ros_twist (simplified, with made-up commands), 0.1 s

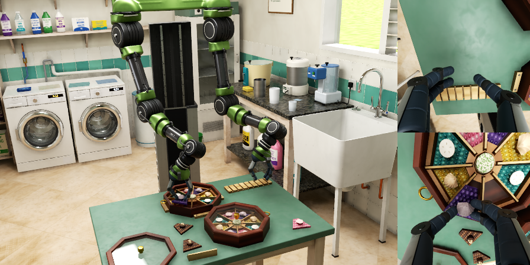R 474 -55 896, 0 -1 -100, 16 99 -1, 22, tips 0 -19 145, 12 21 146, -12 18 146. L 430 331 923, 0 -1 -100, 3 -100 1, 36, tips 0 27 146, 12 -26 147, -12 -26 146. Base. Camera 2063 -218 1747, -93 15 -33, 17 98 -4

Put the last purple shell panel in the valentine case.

right_twist: {linear: {x: 0.005, y: 0.010, z: -0.034}, angular: {x: 0.00, y: 0.00, z: 0.00}}
right_gripper: {position: 0.007}
right_thumb: {thumb_x: 0.000, thumb_y: 0.000, thumb_z: 0.000}
right_index: {index_x: 0.000, index_y: 0.000, index_z: 0.000}
right_middle: {middle_x: 0.000, middle_y: 0.000, middle_z: 0.000}
left_twist: {linear: {x: 0.000, y: 0.003, z: -0.001}, angular: {x: 0.00, y: 0.00, z: 0.00}}
left_gripper: {position: 0.036}
left_thumb: {thumb_x: 0.000, thumb_y: 0.000, thumb_z: 0.000}
left_index: {index_x: 0.000, index_y: 0.000, index_z: 0.000}
left_middle: {middle_x: 0.000, middle_y: 0.000, middle_z: 0.000}
cmd_vel: {linear: {x: 0.000, y: 0.000}, angular: {z: 0.00}}
